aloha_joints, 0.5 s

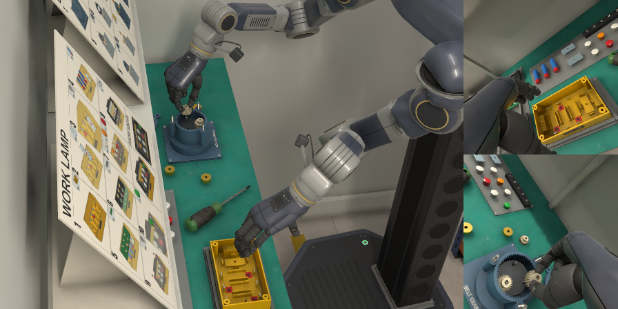R joints 69 43 -75 106 46 -75 -3, 483 -235 893, 0 0 -100, 92 40 0, 3, tips 15 33 124, 16 59 125, 7 44 68, -10 41 61, -22 40 55. L joints -49 39 77 125 -18 -100 -44, 426 247 939, 0 0 -100, -100 0 0, 96, tips 15 12 123, 21 -106 124, 4 -106 125, -13 -107 122, -28 -104 102. Torso joints 581. Base. Camera 794 1168 2146, -21 -68 -70, -96 27 3
[-0.859, 0.685, 1.335, 2.179, -0.309, -1.742, -0.763, 1.00, 0.015, 0.012, 0.123, 0.021, -0.106, 0.124, 0.004, -0.106, 0.125, -0.013, -0.107, 0.122, -0.028, -0.104, 0.102, 1.208, 0.745, -1.309, 1.845, 0.810, -1.306, -0.049, 0.04, 0.015, 0.033, 0.124, 0.016, 0.059, 0.125, 0.007, 0.044, 0.068, -0.010, 0.041, 0.061, -0.022, 0.040, 0.055, 0.581, 0.000, 0.000, 0.000]

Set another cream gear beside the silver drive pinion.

[-0.859, 0.685, 1.336, 2.178, -0.308, -1.741, -0.763, 1.00, 0.015, 0.012, 0.123, 0.021, -0.106, 0.124, 0.004, -0.106, 0.125, -0.013, -0.107, 0.122, -0.028, -0.104, 0.102, 1.028, 0.839, -1.224, 1.766, 0.762, -1.323, 0.144, 0.00, 0.015, 0.035, 0.123, 0.016, 0.057, 0.124, 0.007, 0.044, 0.069, -0.010, 0.041, 0.061, -0.021, 0.041, 0.055, 0.582, 0.000, 0.000, 0.000]
